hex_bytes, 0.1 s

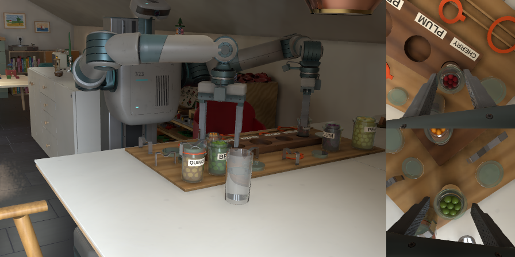R 86 317 1147, -1 100 0, 97 1 -24, 87. L 425 333 1509, 0 100 0, 28 0 96, 55. Base. Camera 1171, 1 24 97, 100 -3 0

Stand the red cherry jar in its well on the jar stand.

8027FD84780080080052A7FD80283780A80780FA68800800800
